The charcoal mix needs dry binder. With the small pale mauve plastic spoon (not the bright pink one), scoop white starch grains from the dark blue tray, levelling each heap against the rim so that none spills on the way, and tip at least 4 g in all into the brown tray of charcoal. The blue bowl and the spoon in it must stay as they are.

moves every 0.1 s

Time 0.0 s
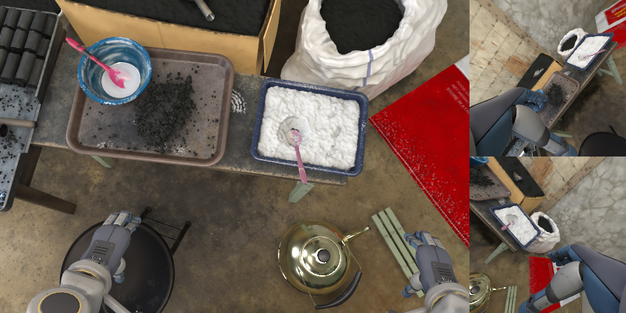C575 R582688249500600500518500598081t513490603i518589604m503590605r489590602e563594160 L457680255500600500482500402081t513510603i518411604m503411605r489410602e492594174

R500499499 L500499499
hold
Li501500500r500509501
Lm501500500r500536496
Li502500500m502500500r502554473
Lr502544457
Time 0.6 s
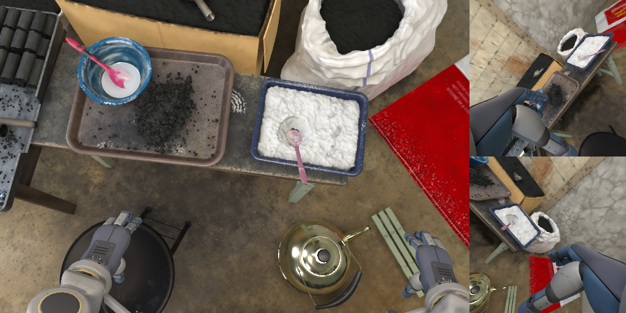C575 R582688249500600500518500598081t513490603i518589604m503590605r489590602e563594160 L457680255500600500482500402081t513510603i519411604m504411605r489447597e492594174

Lr502521462
hold
hold
L501500500t500499500i500501500m500501500r500499495
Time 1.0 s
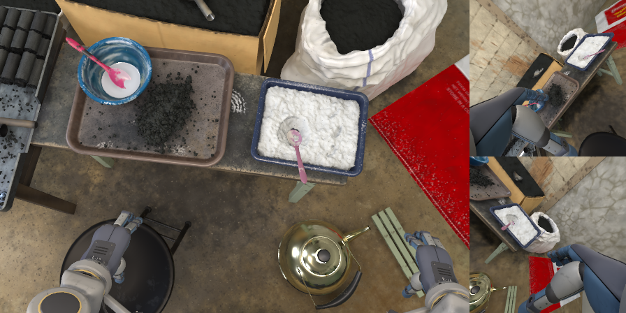C575 R582688249500600500518500598081t513490603i518589604m503590605r489590602e563594160 L457680255500600500482500402081t513511603i520411604m505411605r491467559e492594174

L506504504498497499500t500488501i500515501m500512500
L512509508496494497500t500488501
L519515513493491495500t500486501i500513500m500512500
L525519517491488494500t500488500i500511500m500512500
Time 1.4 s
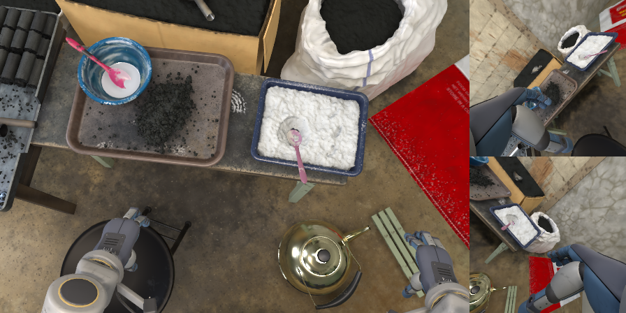C575 R582688249500600500518500598081t513490603i518589604m503590605r489590602e563594160 L460683258504600496488496401064t513500604i520425605m505421605r491466555e491594177

L528521520490487493500t500487500i500512500m500512500
L528522521489486492500t500487500i500512500m500512500
L528522520489486492500t500490500i500505500
L527522519489486492500t500497500i500504500m500505500
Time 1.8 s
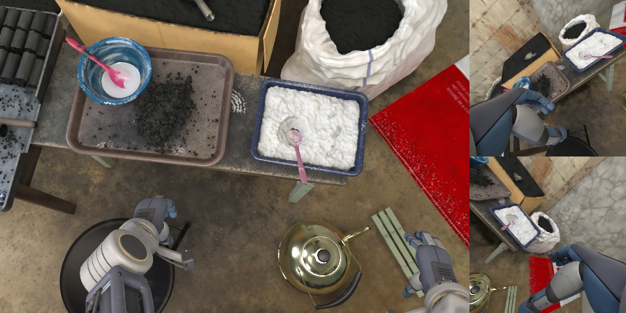C575 R582688249500600500518500598081t513490603i518589604m503590605r489590602e563594160 L474693267518596480508478403033t513484605i520439605m505436605r491466555e488596189

L526521518489485492500i500501500m500502500
L526521517489485493500t500494499i500505499m500504499
L525520517489485493500t500498500i500501500m500502500
L524520517489485492500t500493499i500503499m500504499
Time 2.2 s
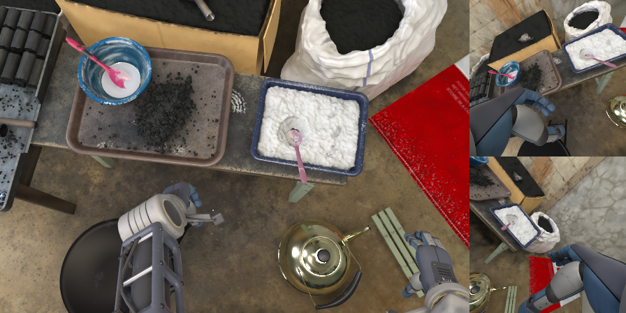C575 R582688249500600500518500598081t513490603i518589604m503590605r489590602e563594160 L485702274533589470525461411026t513480604i520442605m505440605r491466555e487600203

L524520516489486492500t500501500i500498500m500500501
L523519515489486492500
L522519514489486493500m500499500
L522519513489485493500
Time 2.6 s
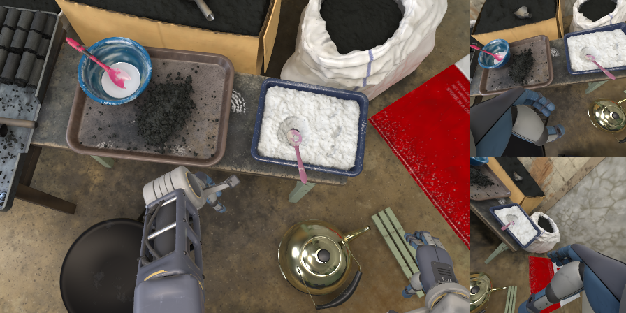C575 R582688249500600500518500598081t513490603i518589604m503590605r489590602e563594160 L494710280548580465535446424027t513480604i520441605m505441606r491466555e489606217

L521518513489485492500
L520518513490486492500
L520518512490486493500
L520517510489486493500
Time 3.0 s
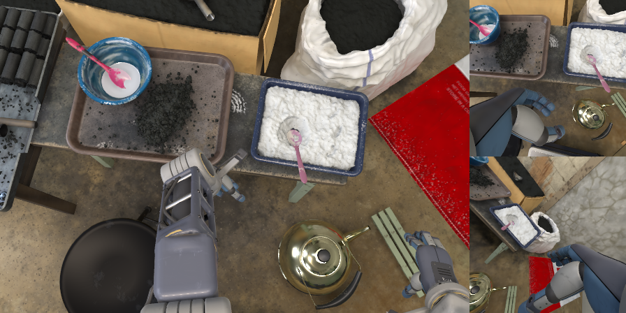C575 R582688249500600500518500598081t513490603i518589604m503590605r489590602e563594160 L505718287566567465543429445027t513481604i520440605m505441605r491466555e491613228

L518516510489486492500
L517516510489486492500
L517516509489486492500
L517515508489486493500
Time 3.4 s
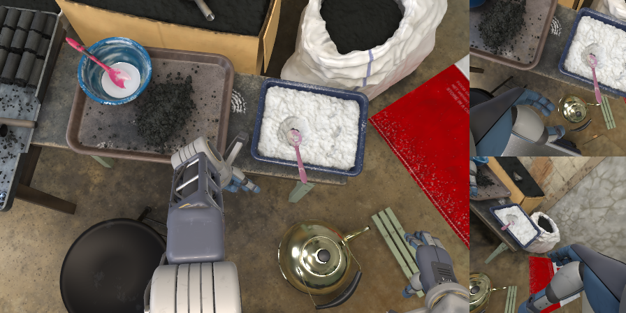C575 R582688249500600500518500598081t513490603i518589604m503590605r489590602e563594160 L513725292579553470543416467027t513481604i520440605m505441605r491466555e492621237

L517515508489486493500
L516515507489486492500
L515514506489485492500
L514513506489485492500
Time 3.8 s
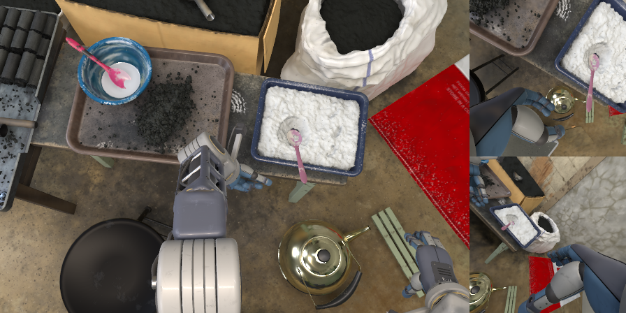C575 R582688249500600500518500598081t513490603i518589604m503590605r489590602e563594160 L520731295590539480538408490027t513481604i520440605m505441605r491466555e492629244

L514513505489486493500
L513513505489486493500
L513512504489486492500
L512512503489486492500
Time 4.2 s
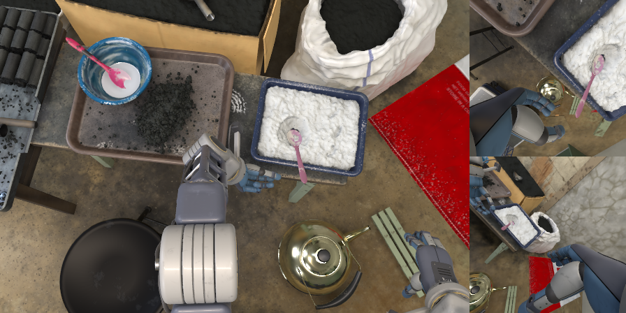C575 R582688249500600500518500598081t513490603i518589604m503590605r489590602e563594160 L526737298596527494527405513027t513481604i520440605m505441605r491466555e491637249

L512511503489486493500
L512511502489486493500
L511510501489486492500
L509509500490486493500
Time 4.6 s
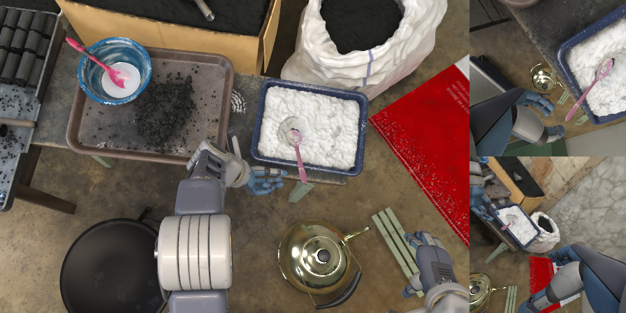C575 R582688249500600500518500598081t513490603i518589604m503590605r489590602e563594160 L532742300598516511512406533027t513481604i520440605m505441605r491466555e490643253

L507507500491489494500
L506505500494492496500
L503502500497495498500
hold
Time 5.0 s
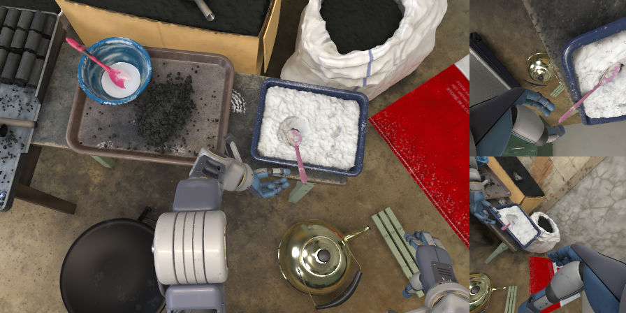C575 R582688249500600500518500598081t513490603i518589604m503590605r489590602e563594160 L534744301597512522501410543027t513481604i520440605m505441605r491466555e488646254

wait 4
L500498499
hold
hold
hold
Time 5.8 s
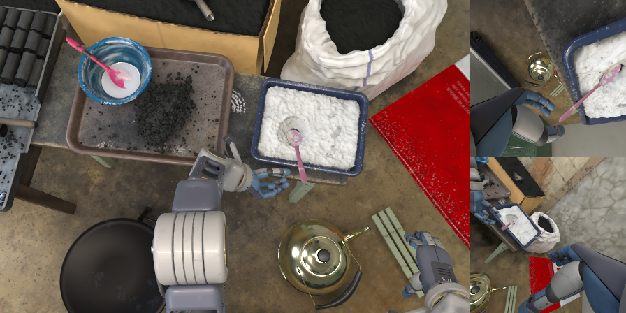C575 R582688249500600500518500598081t513490603i518589604m503590605r489590602e563594160 L534744301597512522501410543027t513481604i520440605m505441605r491466555e488646254

L501502500
L503505500
L508508501
L512509502
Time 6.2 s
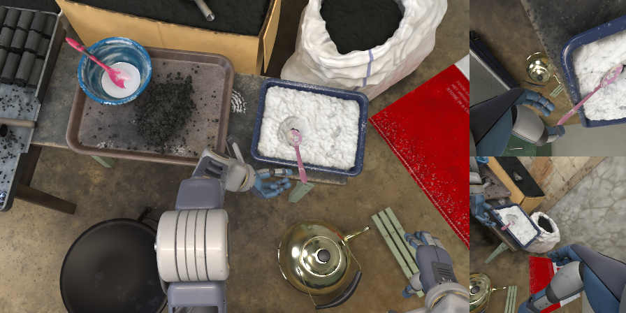C575 R582688249500600500518500598081t513490603i518589604m503590605r489590602e563594160 L536747301597512522501410543027t513481604i520440605m505441605r491466555e489648255

L516509503
L517507504499500500500
L517503504
L514501502
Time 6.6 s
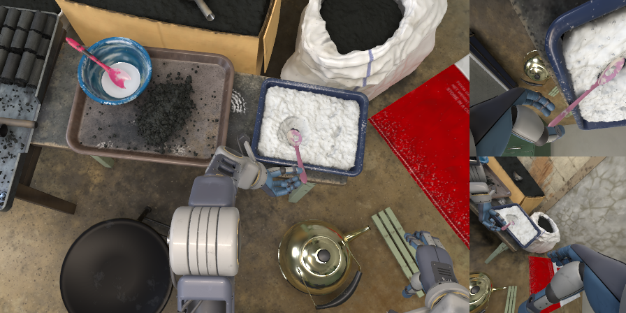C575 R582688249500600500518500598081t513490603i518589604m503590605r489590602e563594160 L542749303597512522501410544027t513481604i520440605m505441605r491466555e493651257

L510501502
L506500501
L503499500
hold
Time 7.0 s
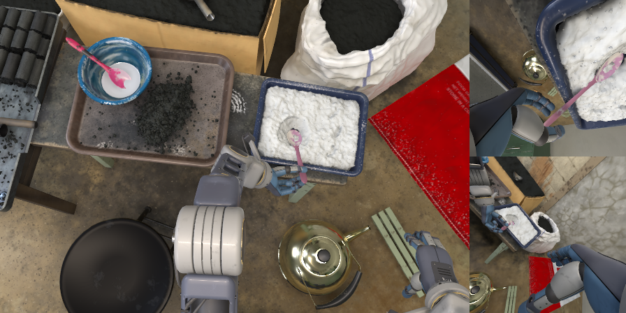C575 R582688249500600500518500598081t513490603i518589604m503590605r489590602e563594160 L546750303597512522501410544027t513481604i520440605m505441605r491466555e494652257

hold
Lt500495500i500504500m500504500
hold
Lm500504500
Lt500496500i500504500m500504500
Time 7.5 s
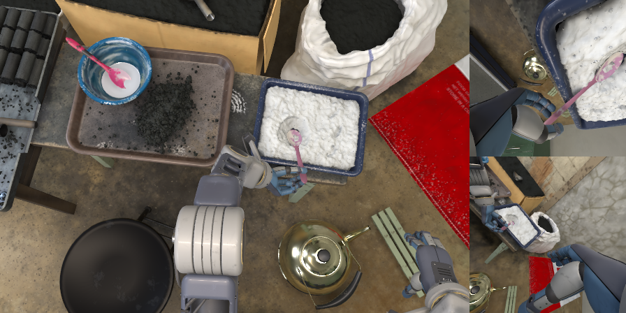C575 R582688249500600500518500598081t513490603i518589604m503590605r489590602e563594160 L546750303597512522501410544020t513476604i520444605m505444605r491466555e494652257

Lm500504500
Lt500497500i500504500m500504500
Lt500496500i500504500m500504500
Lt500496500i500504500m500504500
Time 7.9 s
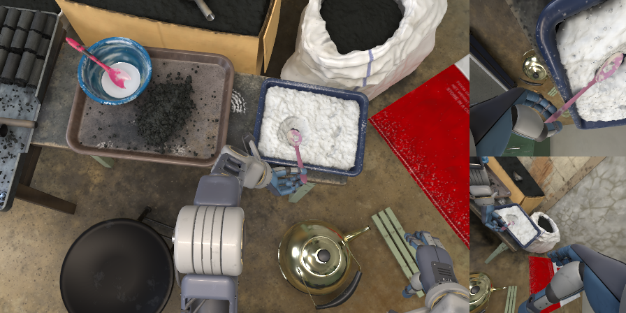C575 R582688249500600500518500598081t513490603i518589604m503590605r489590602e563594160 L546750303597512522501410544011t513473604i520448605m505449605r491466555e494652257

Lt500496500i500504500m500505500
Lt500496500i500504500m500505500
Lt500496500i500504500m500505500
Lt500496500i500504500m500505500
